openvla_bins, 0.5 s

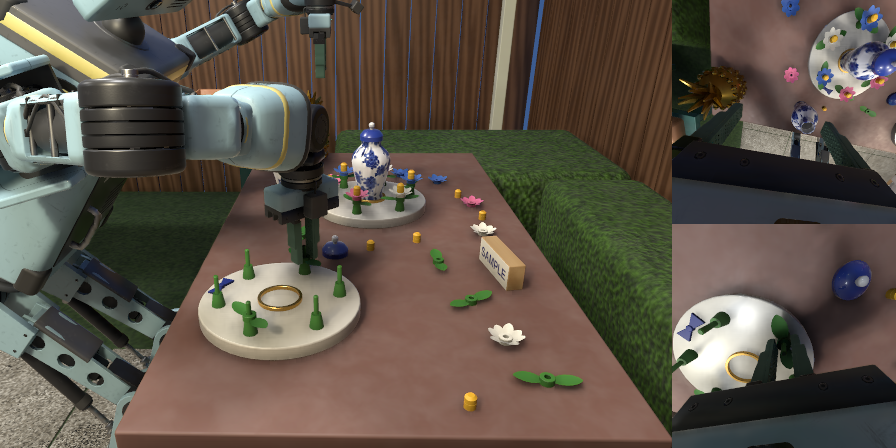R -52 47 899, 1 91 40, 77 -26 58, 20. L -34 -361 1284, 1 92 40, -1 40 -92, 110. Base. Camera 461, -1 -92 -40

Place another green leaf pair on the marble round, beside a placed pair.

128 119 124 128 128 128 63 128 128 128 128 128 128 255 128 128 128
